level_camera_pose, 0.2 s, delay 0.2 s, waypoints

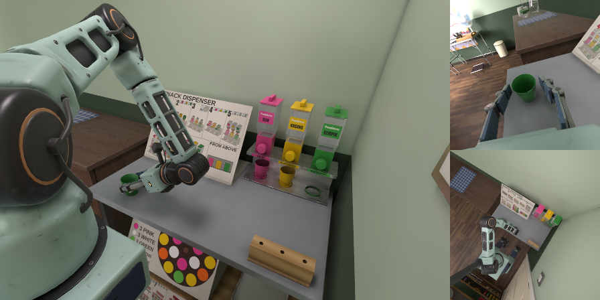R -285 456 597, -78 48 40, 45 -1 89, 72. Base. Camera 506, 2 48 88, 100 -5 0
R429614399422548540545499589072 B500500500

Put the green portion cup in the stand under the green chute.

R429614399423549540545499589032
